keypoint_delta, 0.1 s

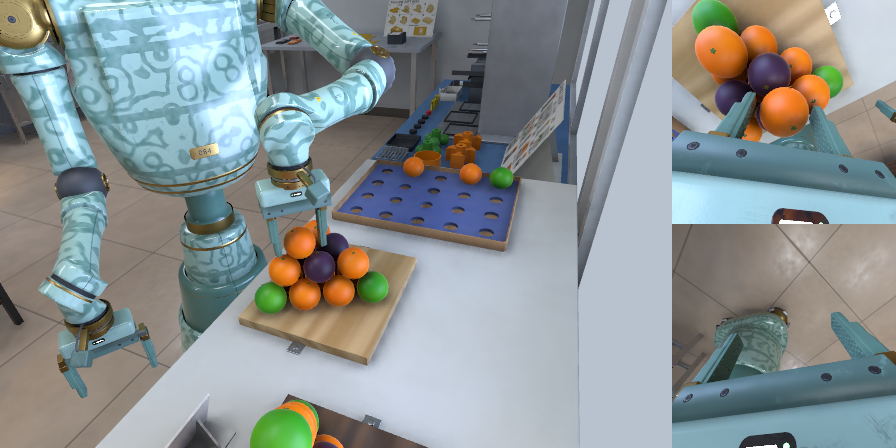R -437 618 516, 0 100 0, -87 0 -50, 110. L -88 411 605, 0 100 0, -95 0 -31, 68. Base. Camera 1385, -3 53 85, 100 6 0

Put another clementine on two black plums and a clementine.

R500500500 L500494500 B500500500
